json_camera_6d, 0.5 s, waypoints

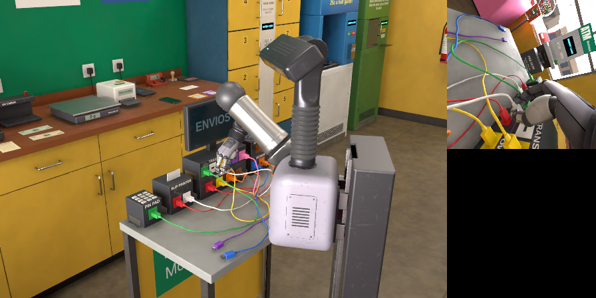R 2 75 1601, -20 87 46, -58 27 -77, 11, tips 12 28 104, 19 48 105, 5 53 106, -8 36 47. Base. Camera 1617, -1 -93 -36
{"arm": {"position": [0.002, 0.075, 1.601], "rotation": [0.788, 0.420, -0.450, -0.582, 0.269, -0.768], "gripper": 0.011, "thumb": [0.012, 0.028, 0.104], "index": [0.019, 0.048, 0.105], "middle": [0.005, 0.053, 0.106], "ring": [-0.008, 0.036, 0.047]}, "base": [0.000, 0.000, 0.000]}

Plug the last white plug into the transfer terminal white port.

{"arm": {"position": [-0.004, 0.073, 1.607], "rotation": [0.783, 0.413, -0.465, -0.589, 0.255, -0.767], "gripper": 0.000, "thumb": [0.013, 0.042, 0.099], "index": [0.018, 0.042, 0.102], "middle": [0.005, 0.046, 0.102], "ring": [-0.008, 0.035, 0.048]}, "base": [0.000, 0.000, 0.000]}
